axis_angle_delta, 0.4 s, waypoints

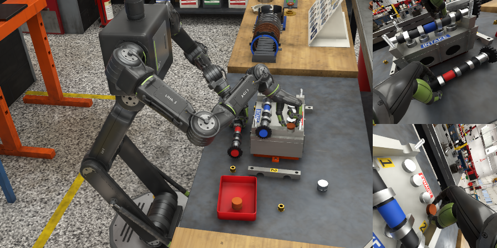R 568 -66 117, 14 -31 -94, 94 35 2, 15, tips 14 25 124, 17 67 126, 7 44 72, -10 41 64, -21 39 58. L 363 49 16, 1 -36 -93, -100 1 -2, 18, tips 15 -24 124, 15 -69 125, 7 -44 73, -10 -41 64, -22 -39 58. Base. Camera 559 -1371 1026, -23 79 -57, 97 22 -7

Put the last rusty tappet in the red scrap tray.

right position: -1.5 -2.4 6.0; rotation: 0.33 -0.41 -0.85 0.8; gripper: 0.0; thumb: 0.2 0.9 -0.2; index: -0.1 -1.1 -0.3; middle: 0.0 0.0 -0.4; ring: 0.0 0.0 -0.4; little: 0.1 0.1 -0.4
left position: -0.1 0.0 0.0; rotation: 0.54 -0.84 -0.01 0.1; gripper: 1.9; thumb: 0.0 0.1 0.0; index: 0.0 -0.1 0.0; middle: 0.0 0.0 0.1; ring: 0.0 0.1 0.1; little: 0.1 0.0 0.1
base: 0.0 0.0 0.0
